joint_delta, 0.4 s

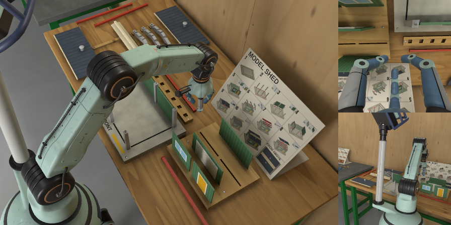R joints -9 30 81 -2 60 -51, 560 85 160, 4 0 -100, 50 87 2, 34, tips 0 -25 147, 22 13 147, -21 13 147. Torso joints 285. Base. Camera 60 -569 1218, 29 51 -81, 87 -49 0

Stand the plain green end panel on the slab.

R595540430514527399501t500500500i500500500m500499500 B500500500
